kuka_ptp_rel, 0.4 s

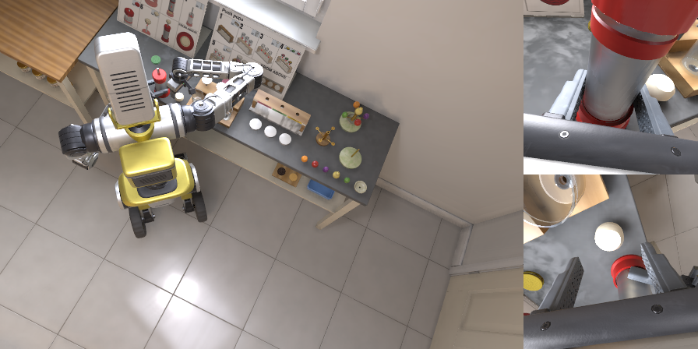R joints 66 58 -83 130 -111 83 -145, 334 -183 89, 8 7 -99, -61 79 1, 67. L joints 8 9 -40 100 -127 42 -44, 394 -114 48, 33 -87 -36, -94 -35 0, 53. Torso joints 388. Base. Camera -593 -64 1734, 26 -21 -94, -28 -95 14

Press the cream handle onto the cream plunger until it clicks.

R: PTP_REL {A1 -0.91, A2 -0.31, A3 -0.85, A4 -0.75, A5 -1.31, A6 -0.79, A7 -0.91}
R: GRIP(65.2)
L: GRIP(36.0)
